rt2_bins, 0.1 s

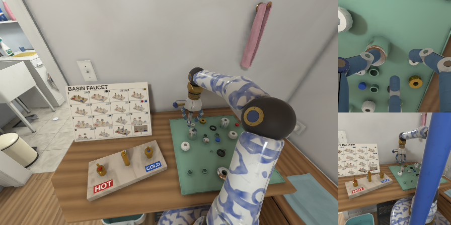R 523 -48 99, -1 1 -100, 90 -43 -1, 49, tips 0 -32 147, 28 16 147, -28 16 147. Base. Camera 25 139 570, 77 -11 -62, -14 -99 0

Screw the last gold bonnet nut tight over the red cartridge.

0 139 110 125 129 129 155 168 128 128 128 128 128 128 128 128 128 128 128 128
